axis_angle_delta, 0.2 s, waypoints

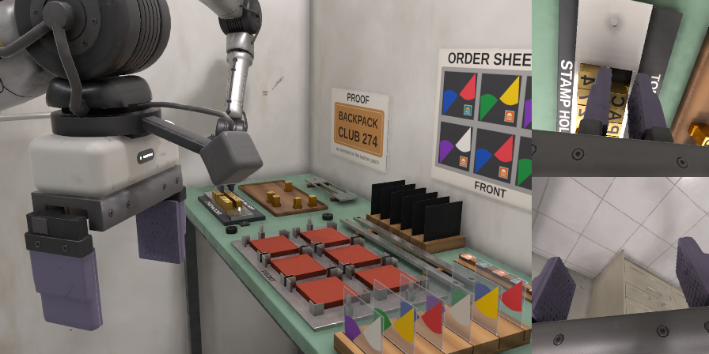R 410 -486 1170, 0 0 -100, 0 -100 0, 94. L 22 514 937, -23 25 -94, 73 68 0, 19. Base. Camera 626 -766 1326, -34 91 -25, 94 35 -2

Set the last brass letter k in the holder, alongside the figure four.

right position: 0.0 0.0 0.0
left position: 1.1 1.6 2.3; rotation: -0.19 -0.96 0.21 0.1; gripper: 3.2
base: 0.0 0.0 0.0
